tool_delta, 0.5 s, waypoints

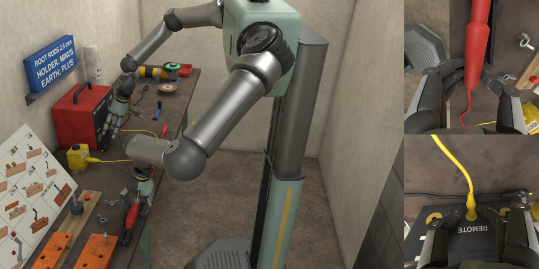R -384 847 1415, -34 94 -2, -8 -5 -100, 9, tips 0 -15 144, 23 84 143, 0 12 145, -23 77 145. L -206 877 927, -21 98 6, -98 -21 5, 26, tips 0 24 145, 23 -20 146, 0 -20 146, -23 -18 146. Base. Camera 900, 2 53 85, 100 -3 0

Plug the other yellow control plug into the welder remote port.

R475498507500499500491t500535478i500505497m500451459r500500500 L500500499500500500485t500477491i500512496m500514495r500510497 B500500500
